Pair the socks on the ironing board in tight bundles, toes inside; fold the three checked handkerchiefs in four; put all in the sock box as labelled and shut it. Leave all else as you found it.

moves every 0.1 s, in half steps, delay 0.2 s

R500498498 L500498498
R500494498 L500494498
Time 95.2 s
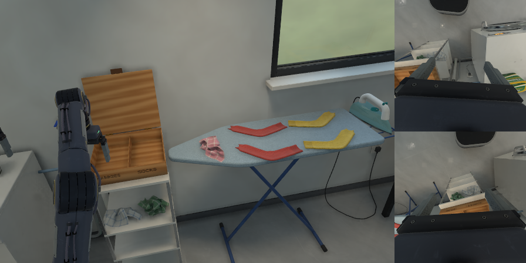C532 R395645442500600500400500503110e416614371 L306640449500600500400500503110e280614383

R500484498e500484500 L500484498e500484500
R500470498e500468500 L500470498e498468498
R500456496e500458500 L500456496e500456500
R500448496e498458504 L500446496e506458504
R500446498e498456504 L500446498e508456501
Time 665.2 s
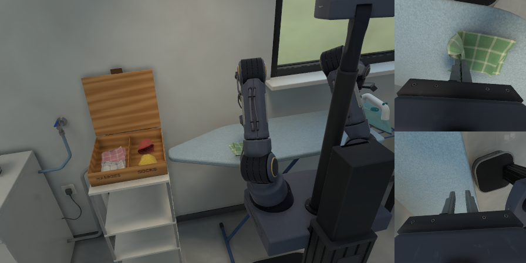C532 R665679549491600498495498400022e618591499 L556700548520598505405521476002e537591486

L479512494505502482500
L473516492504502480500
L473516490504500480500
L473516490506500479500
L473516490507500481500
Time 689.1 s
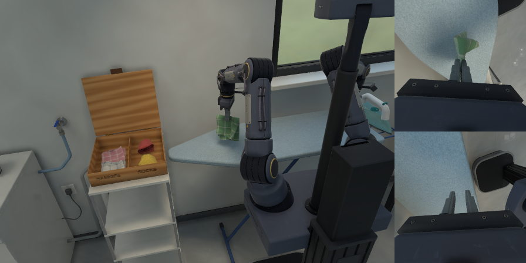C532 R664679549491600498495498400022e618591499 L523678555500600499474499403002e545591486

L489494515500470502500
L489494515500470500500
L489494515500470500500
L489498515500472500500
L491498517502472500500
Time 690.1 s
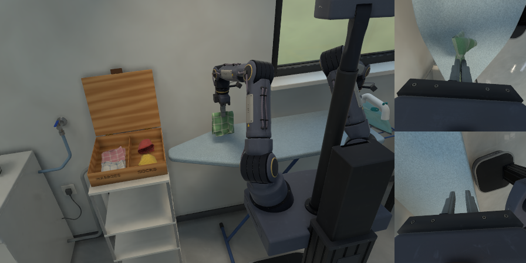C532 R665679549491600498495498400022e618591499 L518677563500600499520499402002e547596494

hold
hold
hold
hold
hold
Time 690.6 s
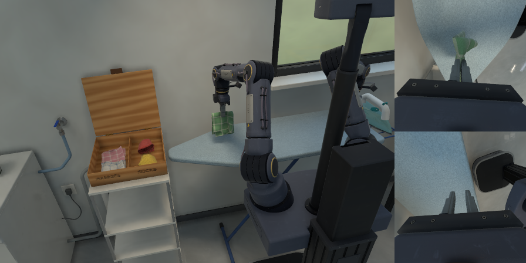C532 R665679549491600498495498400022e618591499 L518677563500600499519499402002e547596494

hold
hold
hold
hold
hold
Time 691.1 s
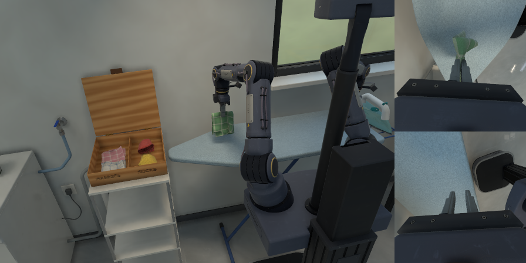C532 R665679549491600498495498400022e618591499 L518677563500600499519499402002e547596494

hold
hold
hold
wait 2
B500504500
B500510500
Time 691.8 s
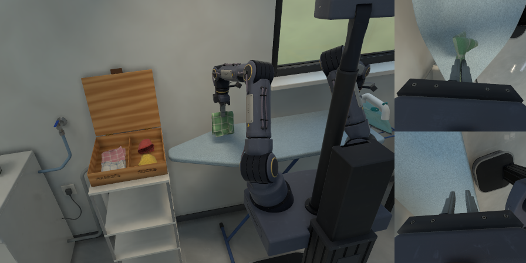C532 R665679549491600498495498400022e618591499 L518677563500600499519499402002e547596494

B500517500
B500524500
B501532500
B501538500
B501544501
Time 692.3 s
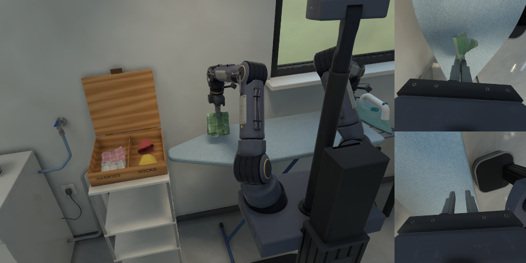C532 R656679547491600498495498400022e611591498 L510677562500600499519499402002e540596493

B500551501
B500556500
B501560500
B501564501
B501567501
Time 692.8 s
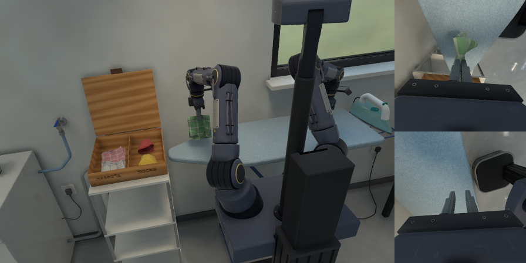C532 R627679542491600498495498400022e581591492 L481677556500600499520499402002e510596487

B501571500
B501573500
B501573501
B501573501
B501574501
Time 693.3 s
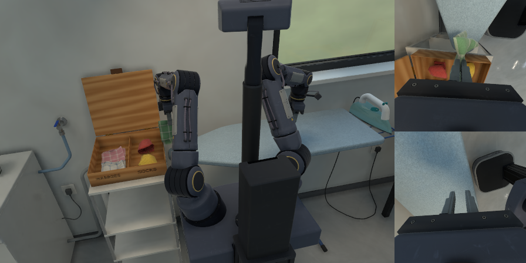C532 R590679535491600498496498400022e544591485 L443677549500600499520499402002e473596480

B501572500
B501572500
B501570501
B501567501
B500560500
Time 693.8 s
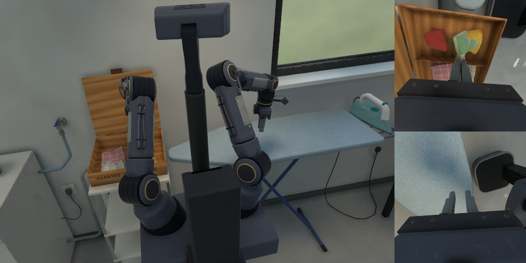C532 R552679528491600498496498400022e506591478 L405677542500600499520499402002e435596473

B500557500
B501551501
B501546501
B501540500
B500534500
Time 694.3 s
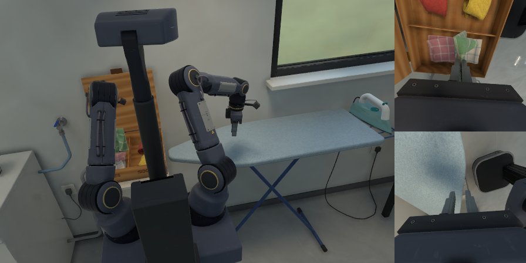C532 R523679523491600498496498400022e477591473 L376677536500600499520499402002e406596467

B500528500
B500521500
B500513500
hold
hold
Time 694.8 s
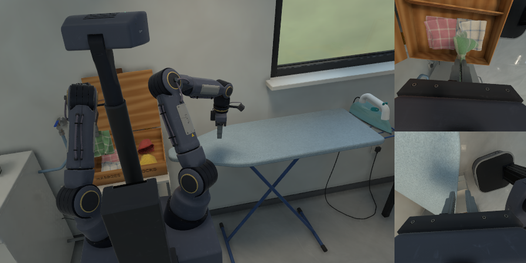C532 R509679520491600498496498400022e464591470 L363677534500600499520499402002e393596465

hold
hold
hold
hold
hold
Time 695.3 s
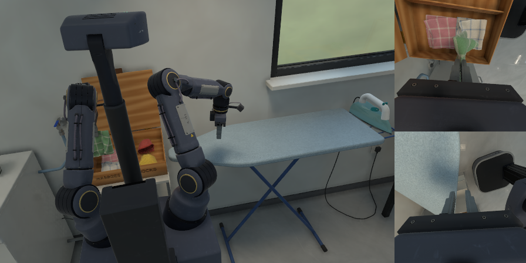C532 R510679520491600498496498400022e464591470 L363677534500600499520499402002e392596464

hold
hold
hold
hold
hold
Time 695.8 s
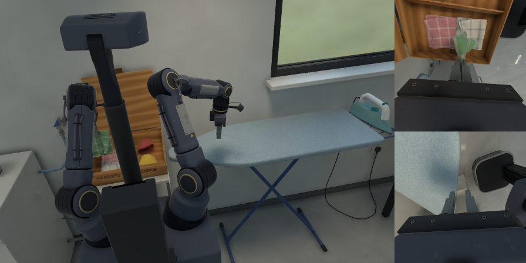C532 R510679520491600498496498400022e464591470 L363677534500600499520499402002e392596464

L502500498
L508506499
L516512503
L520516504
L520516504
L516516503502502500500
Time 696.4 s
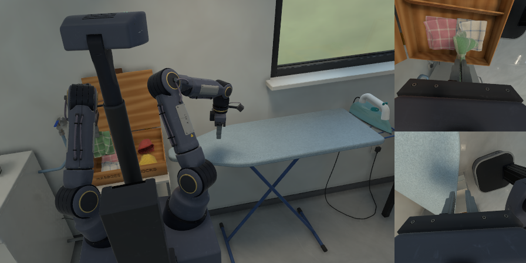C532 R510679520491600498496498400022e464591470 L365679534500600499520499402002e394597465

L516516503
L514518505
L512518505
L508518505
L508520503
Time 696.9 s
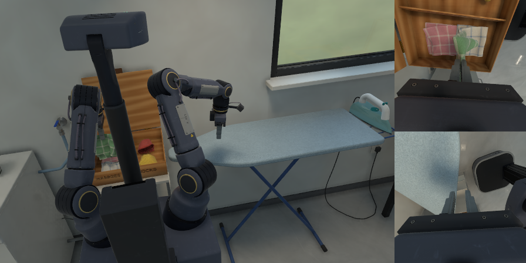C532 R510679520491600498496498400022e464591470 L369683536500600500519500402002e396598467

L506520504500502500500
L502520504
L500522504
L500522502502500500500
L500524504
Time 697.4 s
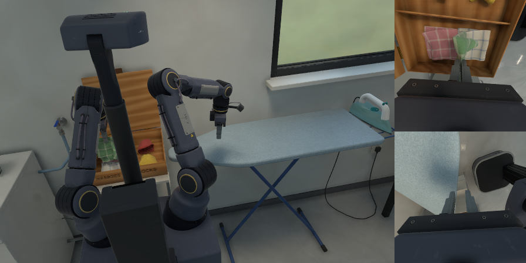C532 R510679520491600498496498400022e464591470 L371689538500600500518500402002e397601470

L498524504
L498524506
L499522508
L497522512498500500500
L495520516
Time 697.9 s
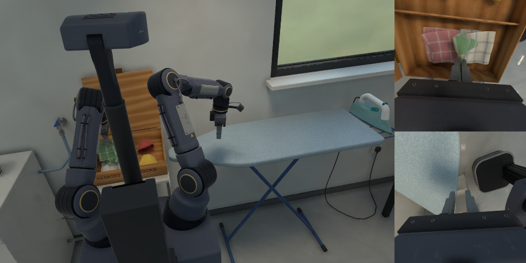C532 R510679520491600498496498400022e464591470 L371696539500600500518500402002e396604473

L494520523498500498500
L494518525498500498500
L494518525
L496518522498500500500
L494518521
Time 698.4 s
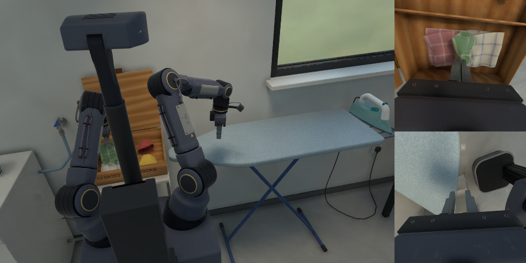C532 R510679520491600498496498400022e464591470 L370702545501600498518498402002e395611480

L495518518
L495518516
L497518514
L497518514
L497520514
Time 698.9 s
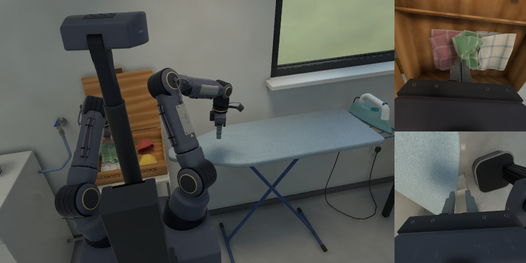C532 R510679520491600498496498400022e464591470 L369707550501600497518497402002e393617484

L495518514
L495518514
L497518514
L497520514502500500500
L495520514504500500500
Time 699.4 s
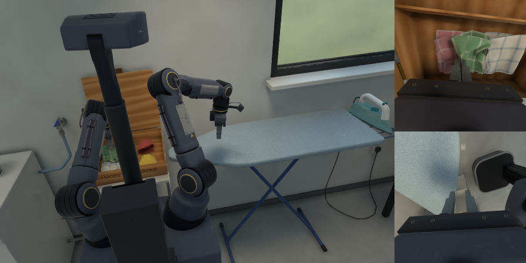C532 R510679520491600498496498400022e464591470 L368712555501600497518497402002e392623488

L495520512504500502500
L497518510504500502500
L497516510504498500500
L497514510504498500500
L499512508504500502500
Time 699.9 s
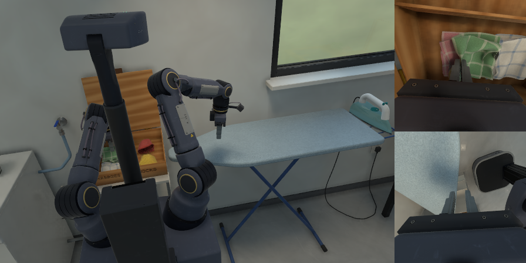C532 R510679520491600498496498400022e464591470 L367718559500600499518499402002e390629491

L498508506506500502500
L498506504506500502500
hold
hold
hold
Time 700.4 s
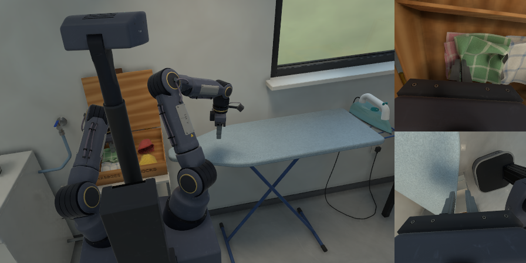C532 R510679520491600498496498400022e464591470 L366721561499600503519503402002e390630492

hold
L498500502504500500500
L498500506508500501500
L499498508510500501500
L499498508510500501500
L498500506508500501500
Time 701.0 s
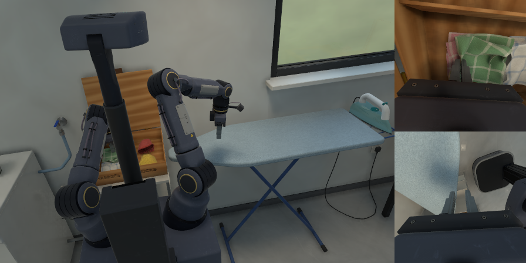C532 R510679520491600498496498400022e464591470 L366721563499600508518508402002e391629491

L498498506508500503520
L498498506508500503500
L496498506508500501500
L498496506506500500500
L498496506506500502500
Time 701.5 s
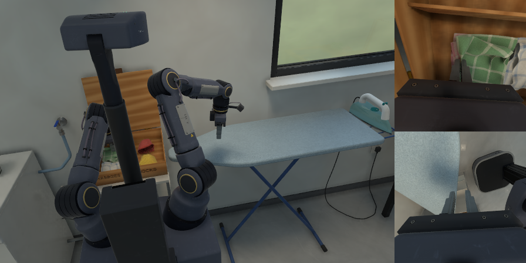C532 R510679520491600498496498400022e464591470 L366721565497599515518516403007e391627490

L498496506506500502500
L498496504506500502500
L498496502506500502500
L500498500506500502500
L500498498
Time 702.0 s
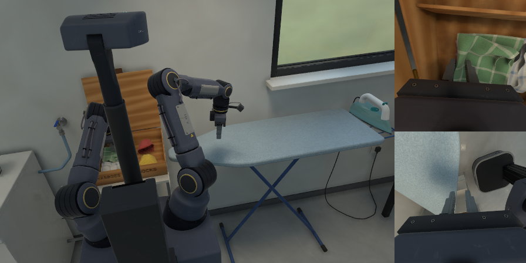C532 R510679520491600498496498400022e464591470 L365720567496598520518521404022e392626490

hold
L498498502504500500500
L498498506506500502500
L497498510508500501500
L497498514508500501500
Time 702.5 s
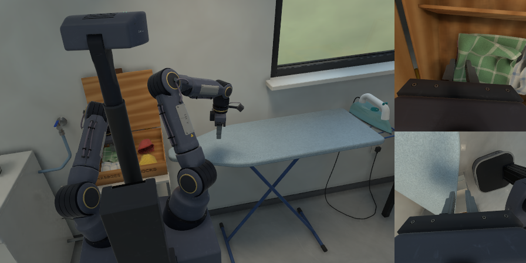C532 R510679520491600498496498400022e464591470 L365720568495597523518524405022e392625489

L495498516508500501500
L497498516508500501500
L497498512508500501500
L496496506508500501500
L498486502506500502500
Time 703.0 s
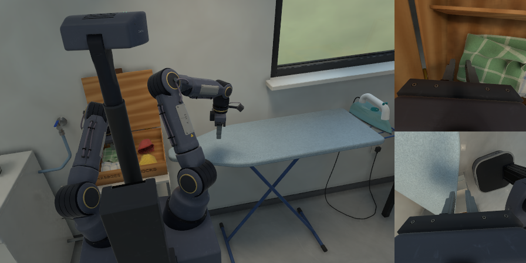C532 R510679520491600498496498400022e464591470 L364720572494595531517531407022e391626490

L502476498e510492495
L502468494
L501460490
L501460486494500498500
L503462482488500497500
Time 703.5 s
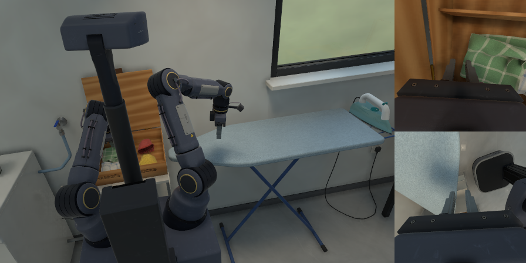C532 R510679520491600498496498400022e464591470 L364714572493594533517534408022e393622487

L506462471486500497500
L509460461486500497500
L514462453488500497500
L516460445486500497500
L517458436486500497500
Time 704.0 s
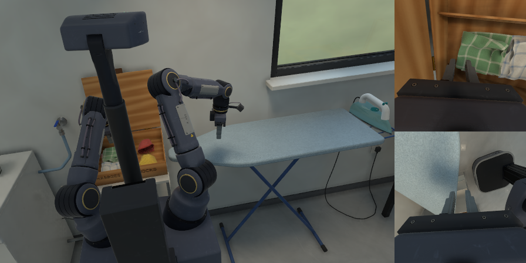C532 R510679520491600498496498400022e464591470 L366704564496597522518523404022e394615483

L515460437486500497500
L511474459
L505492484
hold
hold
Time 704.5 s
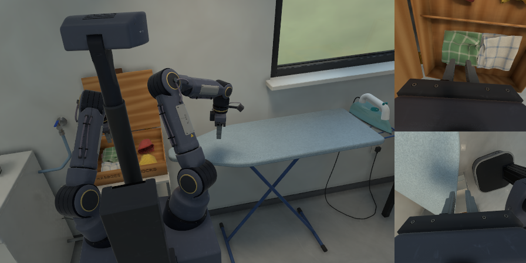C532 R510679520491600498496498400022e464591470 L370697553497599514518514403022e396607476

L494516496496500500478
L488532495494500498500
L483542493492500499500
L483540493494500498500
L485540493494498498500
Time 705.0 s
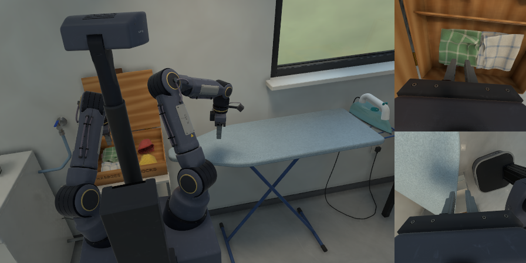C532 R510679520491600498496498400022e464591470 L368701552498599510518511402011e395610479

L485540493494498498500
L485542493492500499500
L485540493492500499500
L485540493492500499500
L486536495494500498500
